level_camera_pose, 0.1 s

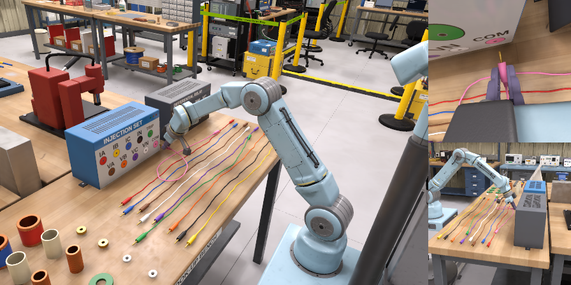R -153 661 1105, -43 86 27, 51 -1 86, 11. Camera 1596, 3 50 87, 100 -6 0
R462665526457586527551499586011

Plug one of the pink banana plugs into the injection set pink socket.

R461665526457587526551500586000
